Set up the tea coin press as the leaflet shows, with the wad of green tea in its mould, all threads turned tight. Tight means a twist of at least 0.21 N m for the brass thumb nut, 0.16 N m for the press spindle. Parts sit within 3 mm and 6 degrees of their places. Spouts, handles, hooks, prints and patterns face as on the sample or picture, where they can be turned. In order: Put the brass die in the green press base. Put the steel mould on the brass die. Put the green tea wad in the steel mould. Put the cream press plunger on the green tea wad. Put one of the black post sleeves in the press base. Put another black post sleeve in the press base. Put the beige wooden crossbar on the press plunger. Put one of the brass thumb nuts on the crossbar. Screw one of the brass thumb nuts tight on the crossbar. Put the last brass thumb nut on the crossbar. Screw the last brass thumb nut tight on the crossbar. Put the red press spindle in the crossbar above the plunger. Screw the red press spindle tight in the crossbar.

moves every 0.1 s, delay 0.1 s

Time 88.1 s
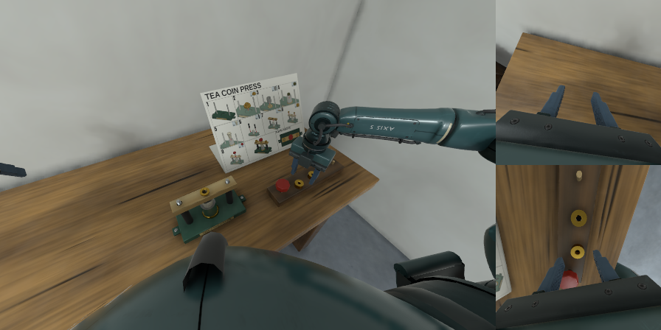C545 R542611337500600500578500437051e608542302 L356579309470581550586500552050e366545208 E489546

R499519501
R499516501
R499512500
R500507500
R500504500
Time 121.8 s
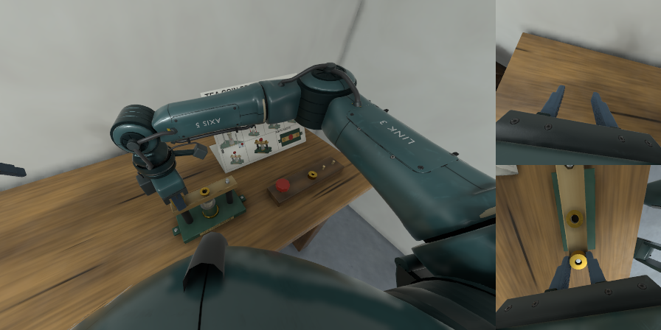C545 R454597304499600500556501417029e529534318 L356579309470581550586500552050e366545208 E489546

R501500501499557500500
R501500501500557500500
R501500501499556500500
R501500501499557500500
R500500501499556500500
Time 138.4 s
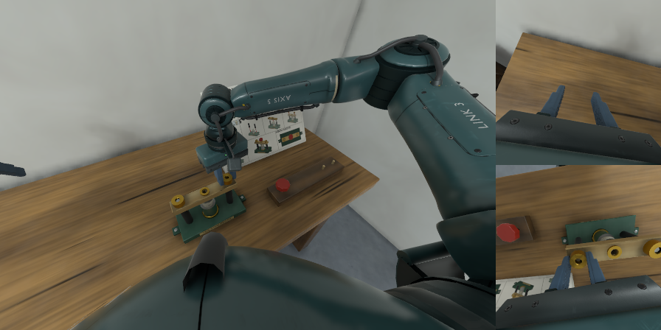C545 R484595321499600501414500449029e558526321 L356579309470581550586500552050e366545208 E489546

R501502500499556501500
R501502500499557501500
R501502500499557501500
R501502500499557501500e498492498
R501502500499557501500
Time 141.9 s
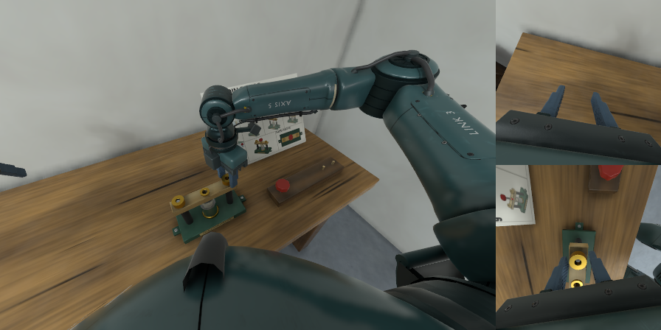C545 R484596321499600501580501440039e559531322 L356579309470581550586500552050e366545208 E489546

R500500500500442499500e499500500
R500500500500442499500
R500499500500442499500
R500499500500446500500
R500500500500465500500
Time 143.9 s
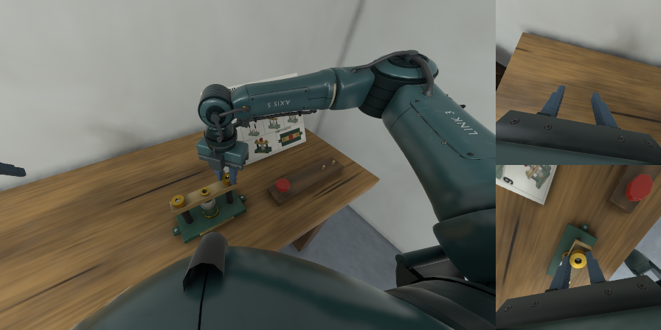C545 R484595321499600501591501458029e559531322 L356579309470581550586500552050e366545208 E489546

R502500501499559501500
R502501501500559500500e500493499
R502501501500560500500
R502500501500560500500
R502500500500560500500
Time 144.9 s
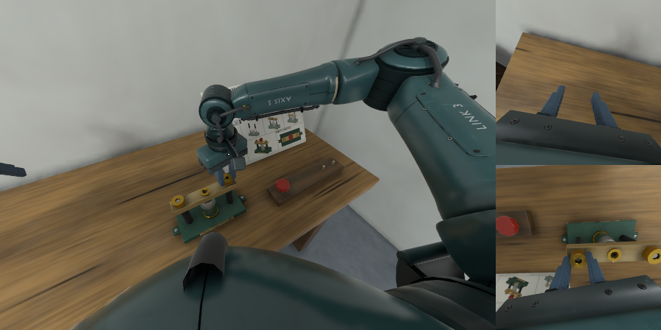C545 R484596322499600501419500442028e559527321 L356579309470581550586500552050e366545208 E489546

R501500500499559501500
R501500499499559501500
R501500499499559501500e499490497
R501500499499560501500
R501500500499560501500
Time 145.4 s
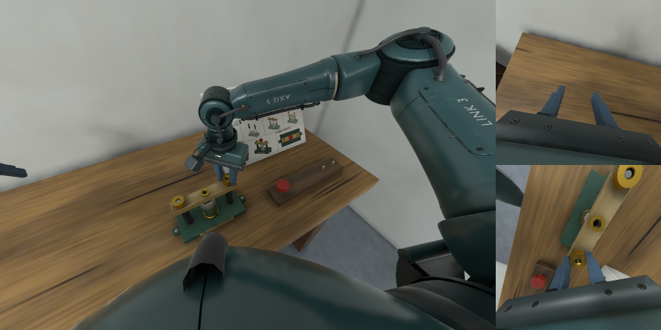C545 R484596321500600501409499542028e557523320 L356579309470581550586500552050e366545207 E489546

R501500500500555501500
R501500500500536501500
R501500500500515500500
hold
hold
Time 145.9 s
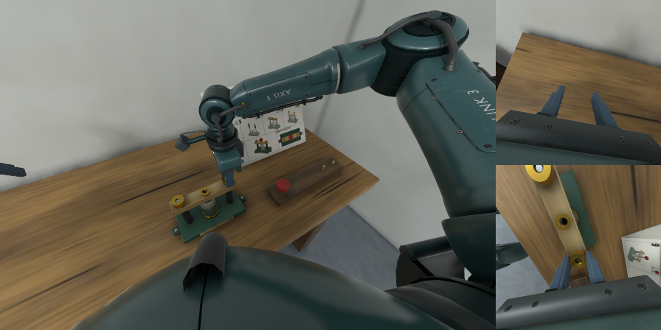C545 R484596321499600501461499592028e557520320 L356579309470581550586500552050e366545208 E489546

R500500500500501500511
hold
R500500500500500500500
hold
R500500500500496500500
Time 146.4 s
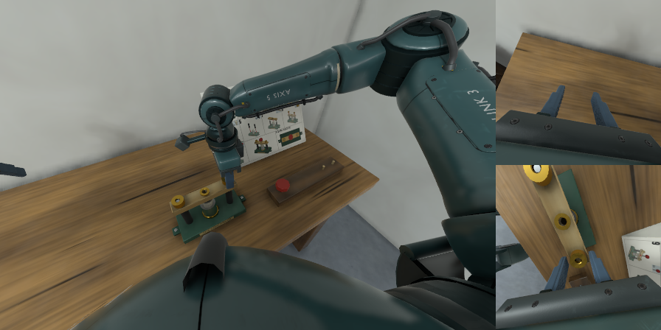C545 R484596322499600501462499592039e557520320 L356579309470581550586500552050e366545208 E489546

R500500500500477500500
R500500500501456500500
R500500500501444500500
R500500500501442499500
R501500500500441499500
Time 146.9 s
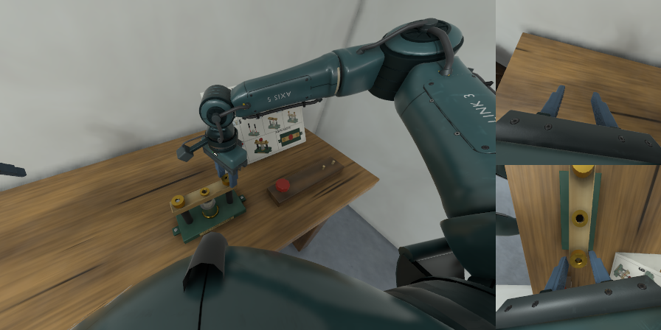C545 R484596321499600501421498561039e558522320 L356579309470581550586500552050e366545208 E489546

R500500500500441499500e501504501
R500500500501442500500
R500500500501442500500
R501500500500441499500
R500500501500441499500
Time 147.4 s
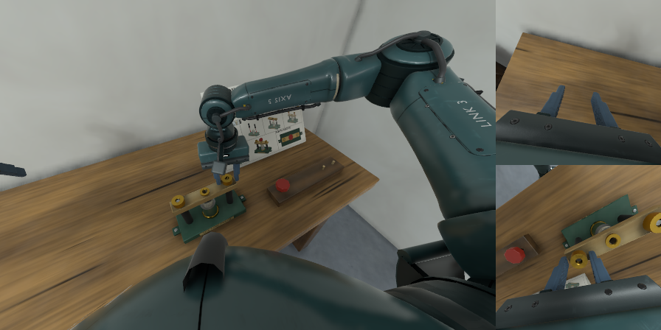C545 R484596321499600501408499462039e558525321 L356579309470581550586500552050e366545208 E489546

R500501500501442500500
R500500500501442500500e501504501
R500500500500442500500
R500500500500441499500
R500501500501442499500
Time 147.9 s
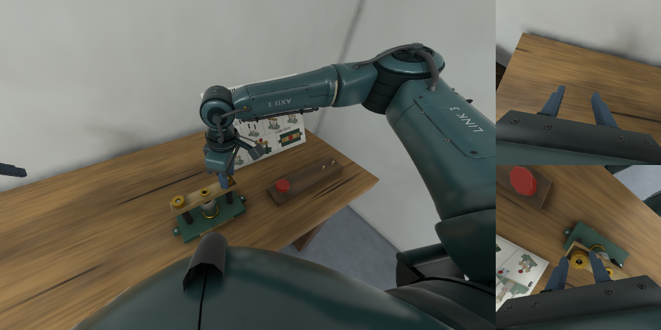C545 R484596322499600501488501401039e559529322 L356579309470581550586500552050e366545208 E489546

R500500500501442500500
R500500500500441500500e501502500
R500500500500442499500
R500500500501441499500
R500500500500442500500
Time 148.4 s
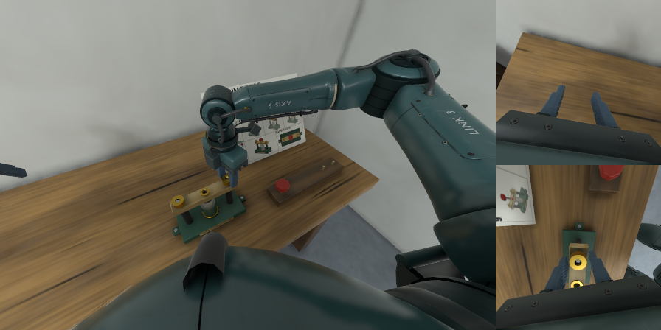C545 R484596322499600501580501440039e559531322 L356579309470581550586500552050e366545207 E489546

R500500500500442500500
R500500500501442499500
R500500500501441499500e499500500
R500500500500445499500
R500500500500465500500
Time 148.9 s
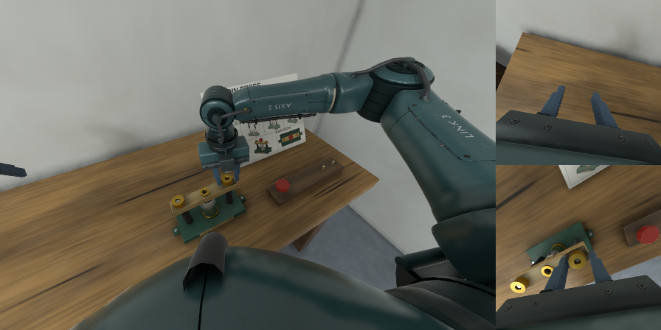C545 R484596321499600501592500539039e559533322 L356579309470581550586500552050e366545208 E489546

R500500500500486500500
hold
R500500500500500500461
hold
hold
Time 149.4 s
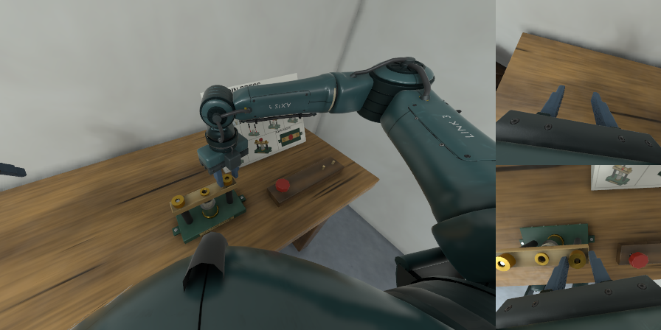C545 R484596322499600501576500565034e560533322 L356579309470581550586500552050e366545208 E489546

hold
R501500501500504500500
R501500501500524500500
R501500501500545500500
R501500501500556500500
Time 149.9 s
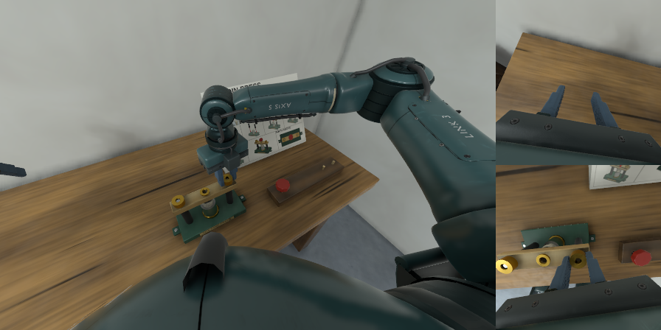C545 R484596321499600501583501555029e560533322 L356579309470581550586500552050e366545208 E489546

R501500501499559500500
R501500501499560501500e500493499
R502500501500560501500
R502500501500560500500
R502500501500559501500
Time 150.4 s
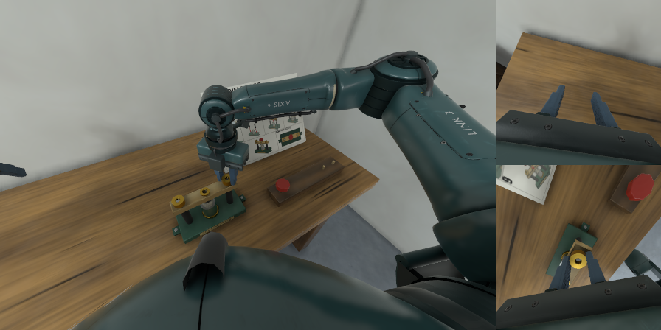C545 R484596321499600500591501458029e559531322 L356579309470581550586500552050e366545208 E489546

R502500501500559501500
R502500501500560500500
R502500501500560500500
R502500500500560500500
R502500500499559500500e500492499
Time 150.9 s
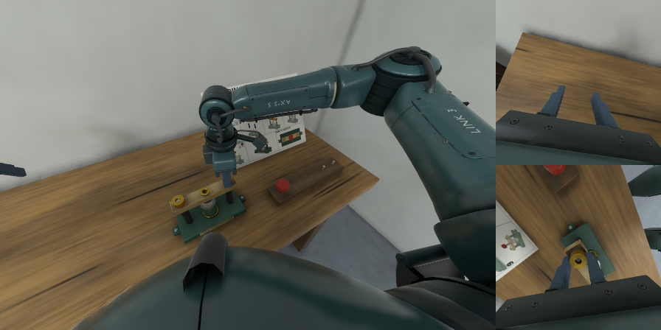C545 R483596321499600501509501400029e559530322 L356579309470581550586500552050e366545208 E489546

R502500500499560500500
R502500500499559500500
R502500500499559500500
R502500500499559500500
R502500500499559501500
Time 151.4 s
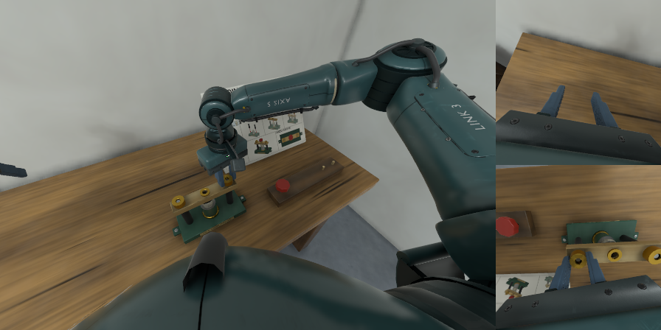C545 R484596321499600501418500442029e558527321 L356579309470581550586500552050e366545207 E489546

R501500500499560501500e500492498
R501500500499560501500
R501500500499559501500
R501500500500559501500
R501500500500559501500
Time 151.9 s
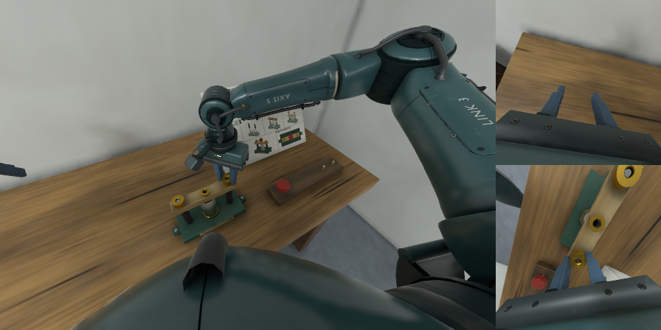C545 R484596322499600501409499543029e558523321 L356579309470581550586500552050e366545208 E489546

R501500500500555501500
R501500500500536500500
R501500500500514500500
hold
hold
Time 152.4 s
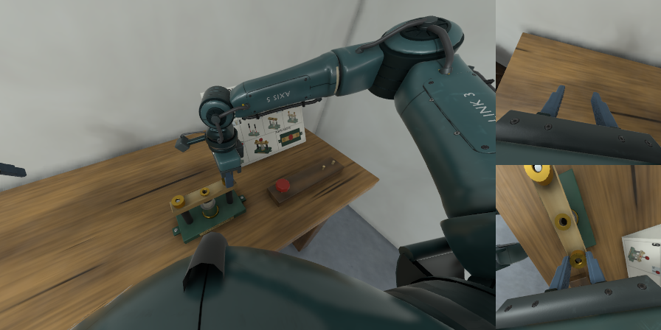C545 R484596321499600501461499592029e557521320 L356579309470581550586500552050e366545208 E489546

R501500500500500500510
hold
R500500500
hold
R499500500500496500500
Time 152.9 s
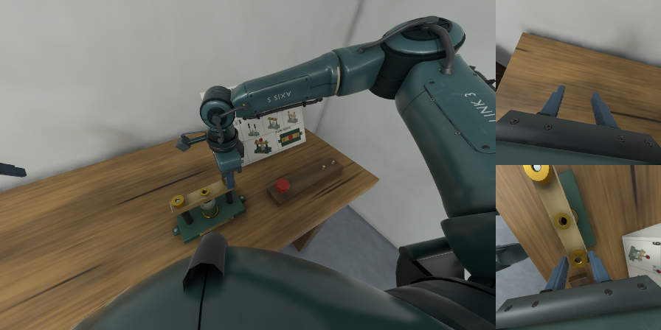C545 R484596321499600501461499592039e557521320 L356579309470581550586500552050e366545208 E489546

R500500500500477500500
R500500500501456499500e500503501
R500500500501444499500
R500500499500442500500
R500500500500441500500
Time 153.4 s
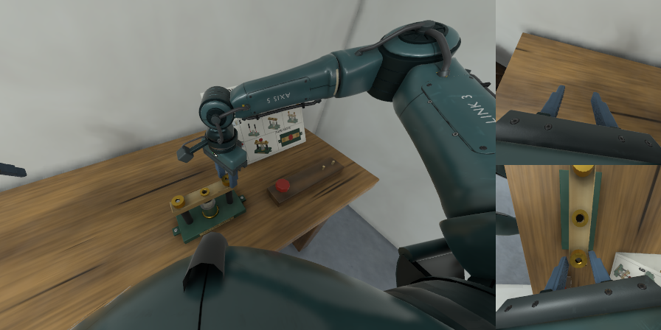C545 R484596321499600501421499561039e557523320 L356579309470581550586500552050e366545208 E489546

R500500501501442500500
R500500500501442499500
R501500500501442499500e501504501
R500500500500441500500
R500500500500441500500
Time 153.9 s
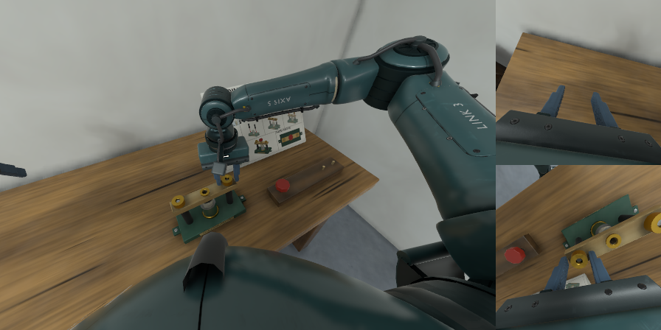C545 R484596321499600501408500462039e558527321 L356579309470581550586500552050e366545208 E489546

R500500500501441499500
R500500500501442499500
R500501500500442500500e500502500
R500500500500442500500
R500499500501442500500
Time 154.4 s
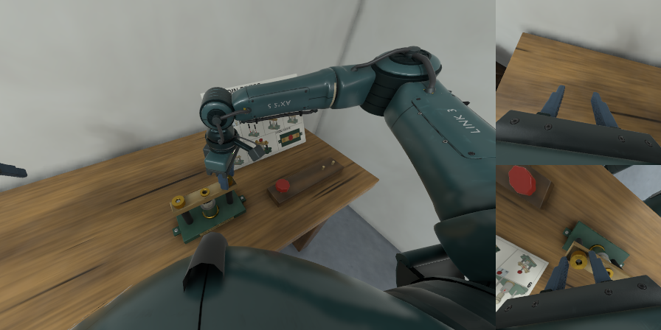C545 R484597321499600501487501401039e559529322 L356579309470581550586500552050e366545208 E489546

R500500500501442499500
R500500500500441499500
R500500500500441499500
R500500500500442500500
R500500500501442500500e501501500
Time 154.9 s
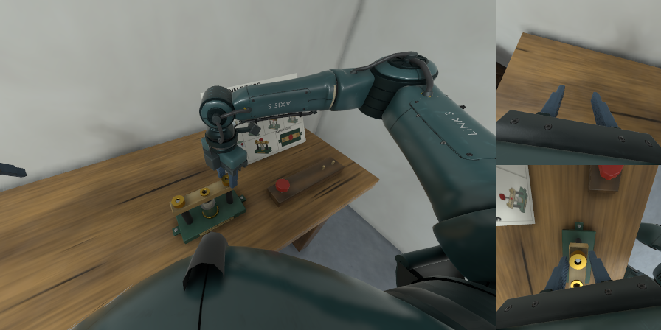C545 R484596321499600501580501440039e559532322 L356579309470581550586500552050e366545208 E489546

R500500500501441500500
R500500500501442499500
R500500500500441499500
R500501500500446499500
R500500500500465500500
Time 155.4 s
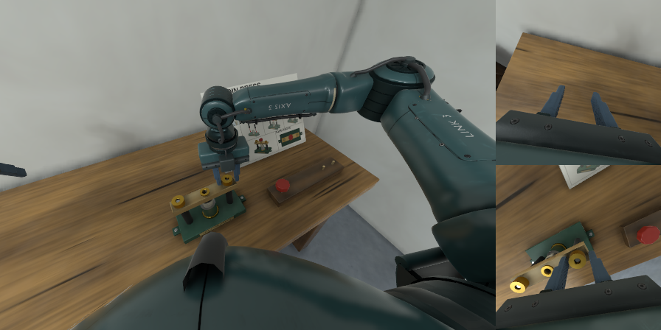C545 R484596321499600501592500539039e559533322 L356579309470581550586500552050e366545208 E489546

hold
R500500500500498500500
R500501500500500500461
hold
hold
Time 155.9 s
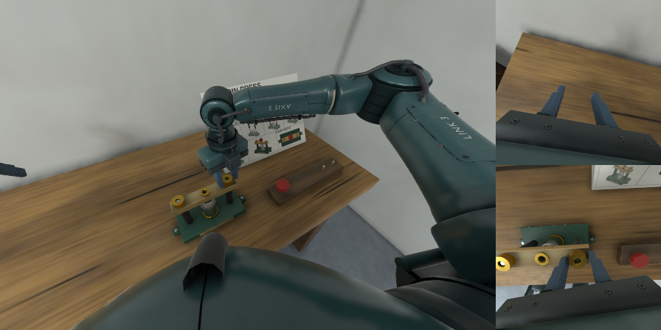C545 R484596321499600500576500565038e560534322 L356579309470581550586500552050e366545208 E489546

hold
R501500501500504499500
R501500501500523500500
R501500501500545500500e500493499
R501500501500556500500
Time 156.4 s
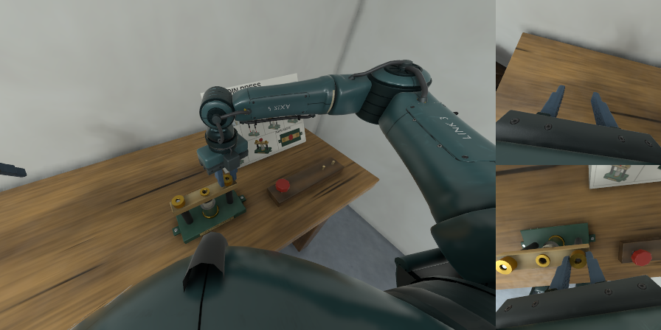C545 R484596321499600500583501555029e560534322 L356579309470581550586500552050e366545208 E489546

R501500501500559500500
R501500501500559500500
R501500501499559501500
R502500501499560501500
R502500501500560501500
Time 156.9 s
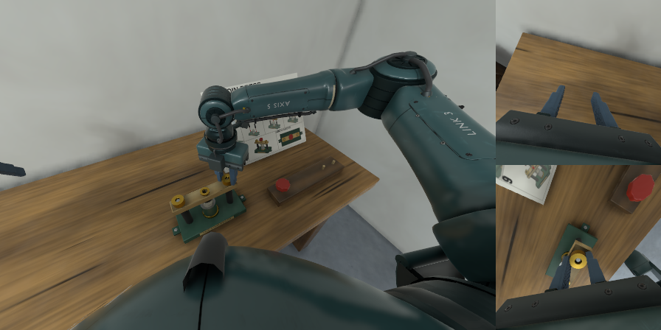C545 R484596321499600501591501459029e559531322 L356579309470581550586500552050e366545208 E489546

R502500501500560500500
R502500501500559500500
R502500501500559500500e500492499
R502500500500560500500
R502500500500559500500
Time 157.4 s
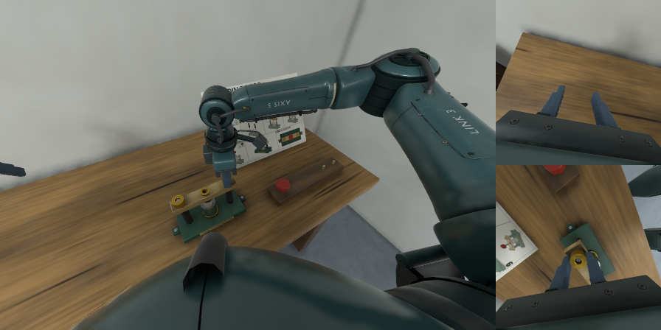C545 R484596321499600500509501400029e559530322 L356579309470581550586500552050e366545208 E489546

R501500500500559500500
R501500500500560500500
R501500501499560501500
R501500501499559501500e500493499
R501500501499559501500
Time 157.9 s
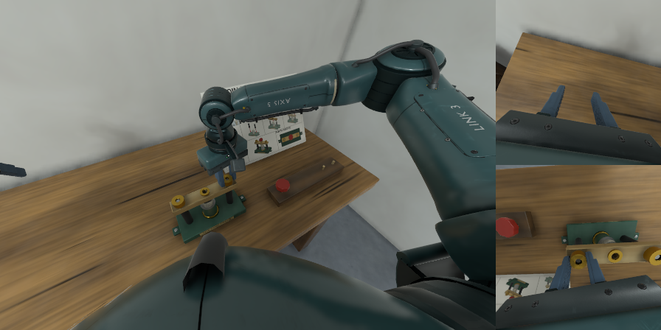C545 R484596321499600501418500442029e558528322 L356579309470581550586500552050e366545208 E489546

R501499501499559500500
R501499501499559500500
R501499501500560501500
R501499501500559501500e499489497
R501499501500560501500
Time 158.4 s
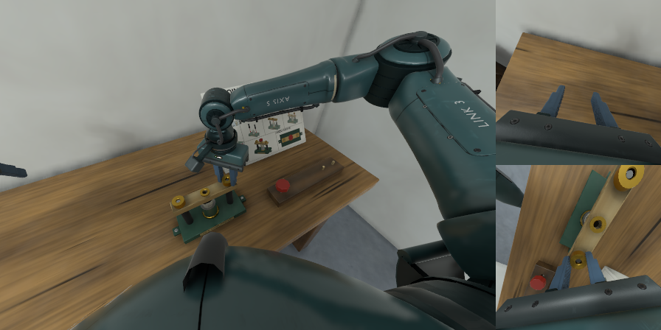C545 R484597321499600501409499542028e558525321 L356579309470581550586500552050e366545208 E489546

R501499501500555500500
R501499500500536500500
R501499500500515500500
hold
hold
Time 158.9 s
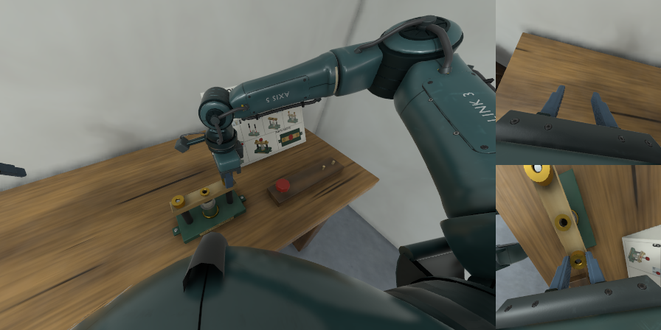C545 R484597321499600501461499592028e557521320 L356579309470581550586500552050e366545207 E489546

R502499500500500500511
hold
hold
hold
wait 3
R499500500
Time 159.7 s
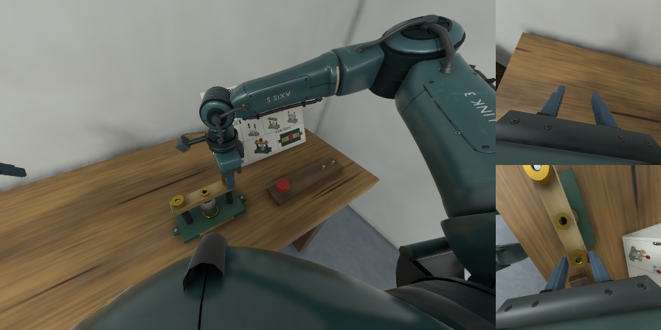C545 R484596321499600501461499592039e557521320 L356579309470581550586500552050e366545208 E489546

R499500500500497500500
R500500500500479500500
R500500500500459500500
R500501500501448500500
R500500500501446500500
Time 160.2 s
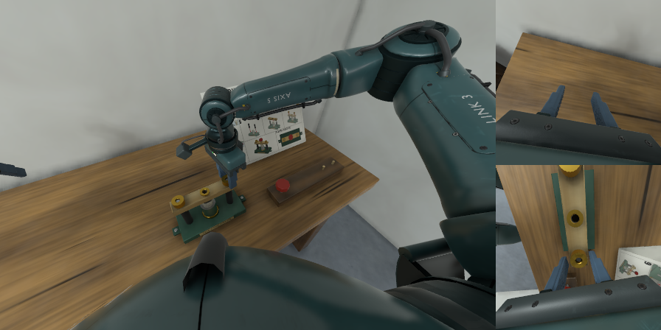C545 R484596321499600500429499571039e557522320 L356579309470581550586500552050e366545208 E489546

R500500500501446499500
R500500500500447499500
R500500500500446499500
R500500501501446500500e502504501
R500500500501445500500
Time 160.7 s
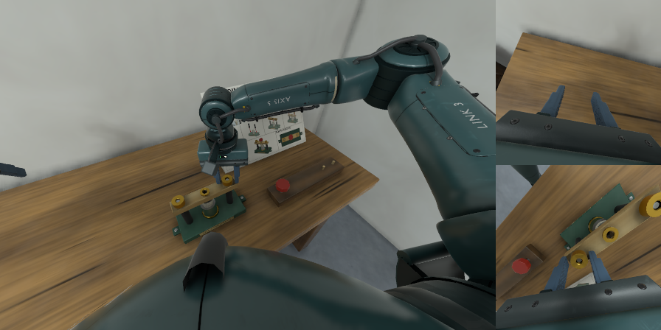C545 R484596321500600501402500482039e558526321 L356579309470581550586500552050e366545208 E489546

R500500500500445500500
R500500500500445499500
R500500500501446499500
R500500500501446500500e500502500
R500500500500447500500
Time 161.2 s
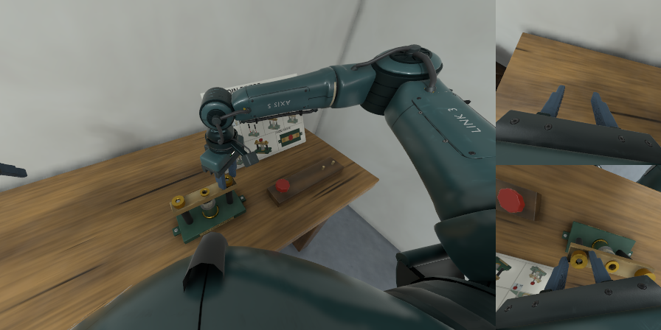C545 R484597321499600501461501408039e559529322 L356579309470581550586500552050e366545208 E489546

R500500500500447499500
R500500500500446499500
R500500500500445500500
R500500500500446500500
R500501500501446500500e500500500
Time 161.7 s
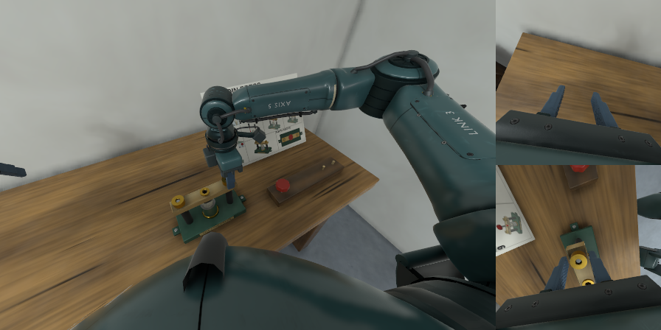C545 R484596321499600500553501415039e559531322 L356579309470581550586500552050e366545208 E489546

R500500500501446500500
R500500500501446499500
R500500500500445499500
R500500500500445499500
R500500500500446500500
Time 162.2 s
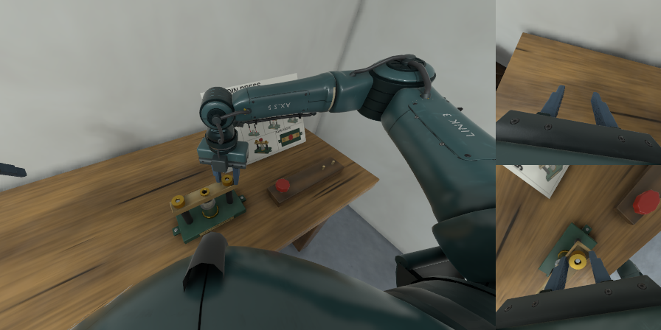C545 R484596321499600501600501496039e559532322 L356579309470581550586500552050e366545208 E489546

R500500500501447500500
R500500500501450500500
R500500500500468499500
R500500500500487499500
R500500500
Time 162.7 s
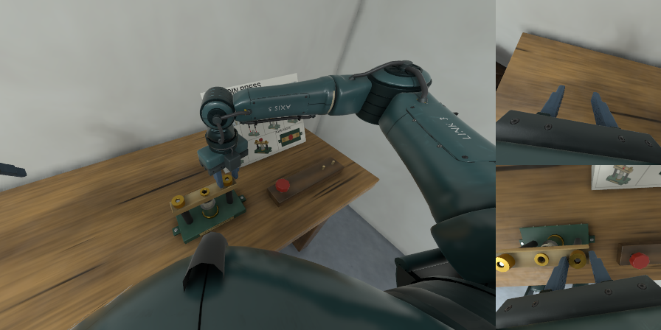C545 R484596321499600501575500567039e560534322 L356579309470581550586500552050e366545208 E489546

R500500500500500500461
hold
hold
R501500501
R501500501500504500500
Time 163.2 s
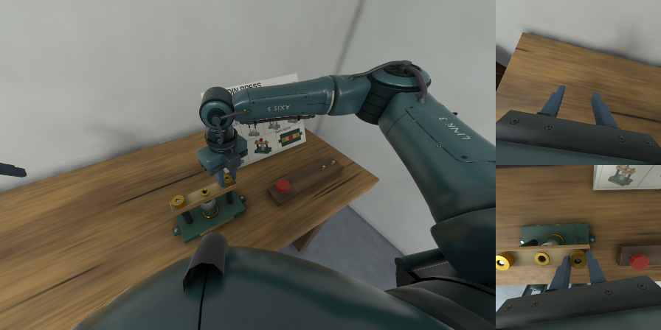C545 R484596321499600501574500567029e559534323 L356579309470581550586500552050e366545208 E489546

R501500501500522500500e500494499
R501500501500543500500
R501500501500554501500
R501500501500557501500
R501500501500557501500
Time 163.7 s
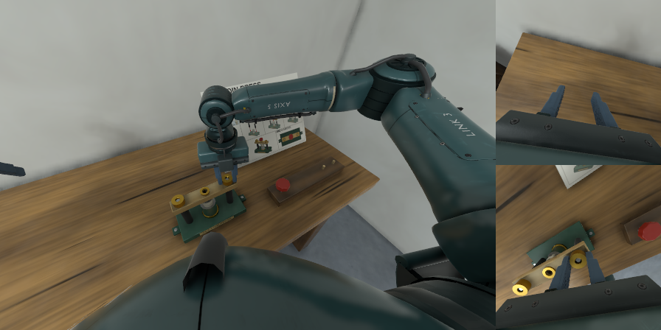C545 R484596321499600501599500515029e559532322 L356578309470581550586500552050e366545208 E489546

R501500501500557501500
R502500501500557501500
R502500501500557501500
R502500501500557501500
R502500501500557501500e501493499
